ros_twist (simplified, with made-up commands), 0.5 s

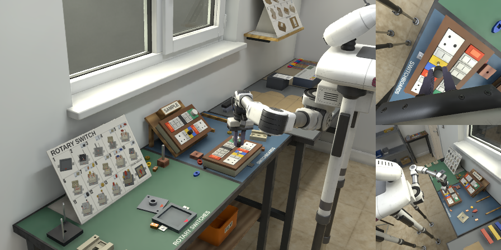R 553 62 116, 0 0 -100, 75 66 0, 21. Base. Camera -41 1643 971, 44 -80 -42, -87 -49 3

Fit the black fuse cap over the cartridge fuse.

twist: {linear: {x: 0.000, y: 0.000, z: -0.050}, angular: {x: 0.00, y: -0.02, z: 0.00}}
gripper: {position: 0.000}
cmd_vel: {linear: {x: 0.000, y: 0.000}, angular: {z: 0.000}}
